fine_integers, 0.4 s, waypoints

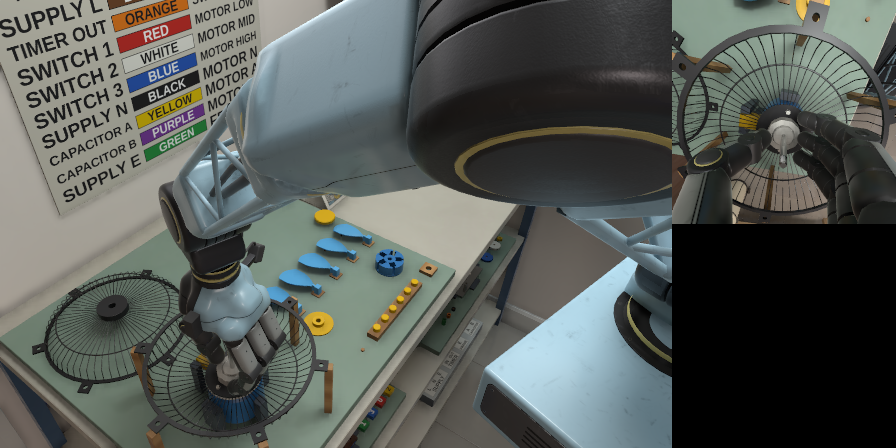R 461 404 126, 0 0 -100, -90 -43 0, 34, tips 0 -29 175, 30 26 178, 0 28 178, -30 25 178. Base. Camera -1 584 763, 61 -49 -63, -61 -79 2
46070,40426,12641,-26608,16699,-36,3357,0,-2865,17516,3034,2582,17771,0,2822,17839,-3034,2460,17789,0,0,0

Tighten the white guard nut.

46075,40455,12620,-26609,16700,-43,5408,0,-4017,17544,3034,3760,17771,0,3759,17820,-3034,3709,17793,22,2,0
